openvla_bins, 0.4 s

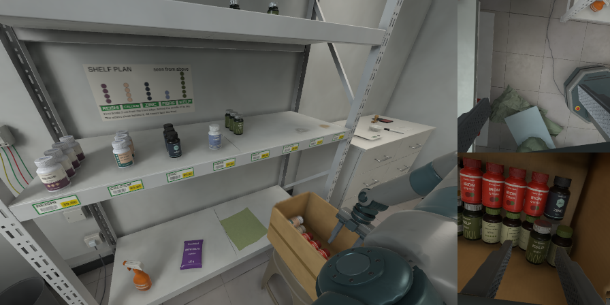R 469 404 710, -23 90 38, 46 44 -77, 63. L -711 48 -88, 0 89 46, 76 -30 57, 128. Base. Head -40 28. Camera 1107, 0 -89 -46

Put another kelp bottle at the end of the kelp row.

132 136 129 125 129 131 125 128 128 128 128 128 128 255 128 128 128 128 128
